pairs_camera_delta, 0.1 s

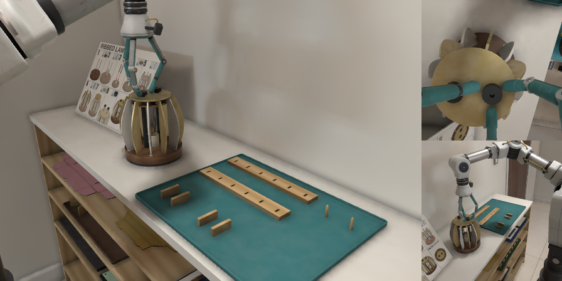R -191 -140 1033, 0 92 40, -94 14 -31, 34, tips 0 -24 199, 21 11 199, -21 12 199. Base. Camera 478, -1 -92 -39

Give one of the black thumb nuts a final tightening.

position x=+5 y=-18 z=-1 grip=+1 thumb thumb_x=+0 thumb_y=+0 thumb_z=+0 index index_x=+0 index_y=+0 index_z=+0 middle middle_x=+0 middle_y=+0 middle_z=+0 | base forward=+0 left=+0 turn_left=+0.0
